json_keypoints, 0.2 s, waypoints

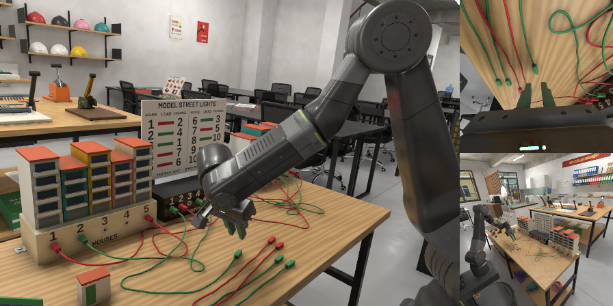R 504 127 78, 10 -49 -87, 98 19 0, 20. Base. Camera 49 663 466, 66 -71 -26, -71 -70 8
{"arm": {"points": [492.6, 185.5, 181.8, 484.7, 123.2, 77.7, 523.8, 130.8, 77.7]}, "base": [0.0, 0.0, 0.000]}

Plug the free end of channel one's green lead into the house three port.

{"arm": {"points": [488.6, 180.3, 164.4, 484.7, 117.0, 60.6, 523.2, 127.1, 60.6]}, "base": [0.2, 0.0, 0.000]}
